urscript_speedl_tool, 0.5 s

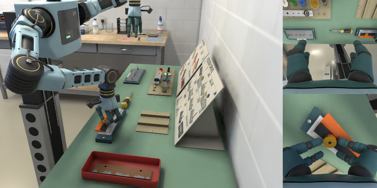R -135 533 866, 1 100 0, -57 0 82, 31, tips 19 -23 109, 19 24 109, -19 23 109, -19 -23 109. L -34 222 1274, 0 100 0, -18 0 -98, 112, tips 19 66 131, 19 -66 131, -19 -66 131, -19 66 131. Base. Camera 577, 0 41 91, 100 0 0

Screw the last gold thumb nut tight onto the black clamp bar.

speedl(in_tool([0.020, 0.034, 0.002, -0.01, 0.00, -2.25]), a=5) # right
rq_move(184) # right
set_thumb([0.000, 0.000, 0.000]) # right
set_index([0.000, 0.000, 0.000]) # right
set_middle([0.000, 0.000, 0.000]) # right
set_ring([0.000, 0.000, 0.000]) # right
speedl(in_tool([0.000, 0.000, 0.000, 0.00, 0.00, 0.00]), a=5) # left
rq_move(0) # left
set_thumb([0.000, 0.000, 0.000]) # left
set_index([0.000, 0.000, 0.000]) # left
set_middle([0.000, 0.000, 0.000]) # left
set_ring([0.000, 0.000, 0.000]) # left
set_base([0.000, 0.000, 0.000])
